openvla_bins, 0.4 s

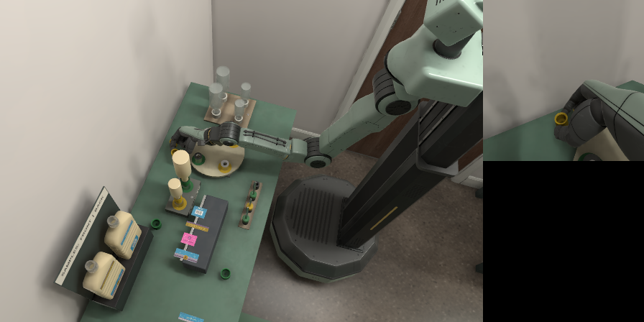R -255 -33 1473, -58 67 47, -57 -74 36, 10, tips 19 36 148, 20 79 150, 8 52 79, -13 50 70. Base. Camera 1361, 5 -47 -88

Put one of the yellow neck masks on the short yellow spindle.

182 95 102 126 155 178 0 128 128 128 128 127 128 128 129 127 128 129 126 128 128 128
